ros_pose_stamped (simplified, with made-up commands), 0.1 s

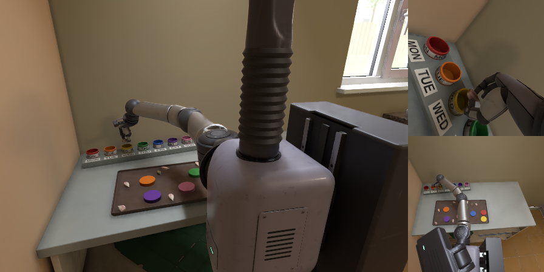R 370 -723 72, 0 0 -100, 53 -85 0, 6, tips 15 24 90, 15 49 92, 5 37 56, -8 35 50. Base. Camera 193 301 461, -17 -92 -35, -98 18 0
pose: {position: {x: 0.3701, y: -0.7231, z: 0.0723}, orientation: {x: 0.962, y: 0.273, z: -0.001, w: 0.001}}
gripper: {position: 0.0064}
thumb: {thumb_x: 0.0148, thumb_y: 0.0243, thumb_z: 0.0904}
index: {index_x: 0.0152, index_y: 0.0492, index_z: 0.0916}
middle: {middle_x: 0.0051, middle_y: 0.0374, middle_z: 0.0559}
ring: {ring_x: -0.0081, ring_y: 0.0349, ring_z: 0.0498}
base: {forward: 0.0000, left: 0.0000, turn_left: 0.000}

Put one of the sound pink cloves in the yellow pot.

pose: {position: {x: 0.3696, y: -0.7236, z: 0.0552}, orientation: {x: 0.962, y: 0.273, z: -0.001, w: 0.001}}
gripper: {position: 0.0028}
thumb: {thumb_x: 0.0145, thumb_y: 0.0251, thumb_z: 0.0894}
index: {index_x: 0.0162, index_y: 0.0458, index_z: 0.0899}
middle: {middle_x: 0.0051, middle_y: 0.0374, middle_z: 0.0558}
ring: {ring_x: -0.0081, ring_y: 0.0349, ring_z: 0.0497}
base: {forward: -0.0001, left: -0.0002, turn_left: 0.000}
